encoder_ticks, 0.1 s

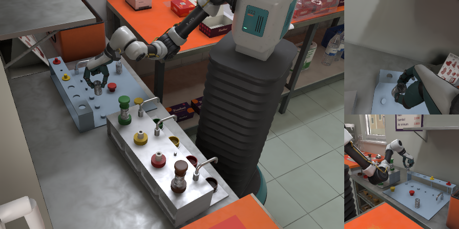R joints 17 31 106 3 -95 58, 480 -450 984, 10 5 -99, 56 -83 1, 24, tips 15 26 124, 23 64 125, 7 66 126, -10 43 56, -22 42 51. Torso joints 395. Base. Camera 1294 336 1834, -66 -35 -67, -53 85 7
2238,2400,3249,2083,969,2704,24,15,26,124,23,64,125,7,66,126,-10,43,56,-22,42,51,395,0,0,2048

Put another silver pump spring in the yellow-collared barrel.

2333,2336,3185,2090,1003,2573,9,15,40,120,23,59,123,6,59,123,-10,43,56,-22,42,50,395,0,0,2048
